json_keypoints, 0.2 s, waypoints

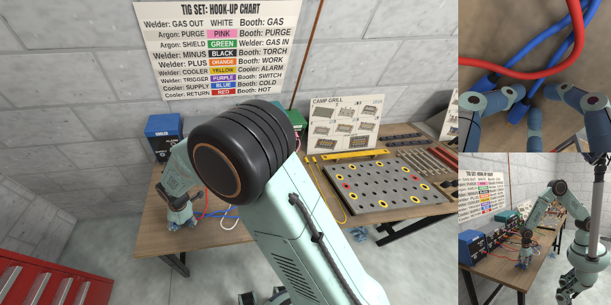R 332 343 16, -1 7 -100, -100 -9 1, 26, tips 0 -21 147, 18 10 147, -18 11 147. Base. Head -8 46. Camera 52 199 685, 69 -10 -72, -14 -99 0
{"arm": {"points": [333.6, 334.2, 135.6, 354.9, 345.1, 15.9, 309.5, 341.2, 16.1], "thumb": [0.0, -20.6, 146.7], "index": [17.9, 10.4, 146.5], "middle": [-18.3, 10.5, 146.7]}, "base": [0.0, 0.0, 0.000], "head": [-0.138, 0.803]}

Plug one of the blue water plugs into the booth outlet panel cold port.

{"arm": {"points": [336.9, 329.0, 133.2, 353.1, 344.9, 14.0, 317.2, 341.8, 14.1], "thumb": [0.0, -16.3, 146.7], "index": [14.1, 7.5, 146.6], "middle": [-13.3, 7.6, 146.7]}}
